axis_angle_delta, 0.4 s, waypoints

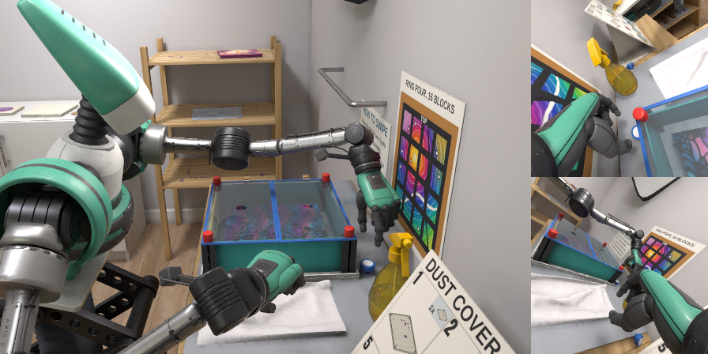R 470 -270 144, 23 41 -88, 44 76 47, 17, tips 15 25 124, 15 69 126, 6 44 74, -10 40 66, -21 39 60. L 693 -30 112, 0 0 -100, -26 97 0, 32, tips 14 -15 125, 15 -79 125, 7 -43 74, -10 -41 66, -21 -39 59. Base. Camera 439 -879 613, 3 92 -39, 100 -4 -2

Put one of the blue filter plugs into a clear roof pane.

right position: 0.0 0.0 0.0; gripper: 1.7; thumb: 0.0 0.0 0.0; index: 0.0 -0.1 0.0; middle: 0.0 0.0 0.0; little: 0.0 0.0 0.0
left position: 0.0 -0.1 -7.5; rotation: 0.01 0.53 0.85 0.3; gripper: 3.1; thumb: 0.0 0.0 0.0; middle: 0.0 0.0 0.0; ring: 0.0 0.0 0.0; little: 0.0 0.0 -0.1
base: 0.0 0.0 0.0
